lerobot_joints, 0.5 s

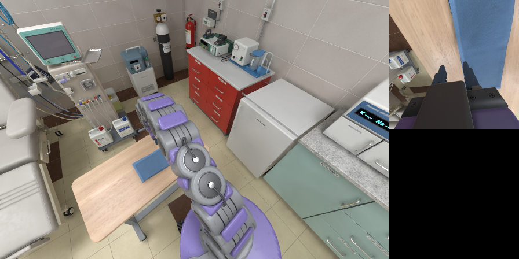R joints -20 21 6 17 -7 15 92, 634 142 948, 6 2 -100, -98 -20 -6, 42. Torso joints 207. Base. Head -22 52. Camera 45 115 1749, 57 -23 -79, -38 -93 0
{"j1.pos": -19.6, "j2.pos": 21.1, "j3.pos": 5.7, "j4.pos": 17.2, "j5.pos": -6.8, "j6.pos": 14.6, "j7.pos": 92.1, "grip.pos": 45, "t1.pos": 207.3, "forward.pos": 0.0, "left.pos": 0.0, "turn_left.pos": 0.0, "pan.pos": -22.1, "tilt.pos": 52.2}

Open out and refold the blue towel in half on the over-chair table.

{"j1.pos": -19.2, "j2.pos": 22.7, "j3.pos": 6.1, "j4.pos": 18.3, "j5.pos": -6.8, "j6.pos": 11.6, "j7.pos": 87.6, "grip.pos": 45, "t1.pos": 207.3, "forward.pos": 0.0, "left.pos": 0.1, "turn_left.pos": 0.0, "pan.pos": -22.1, "tilt.pos": 52.2}
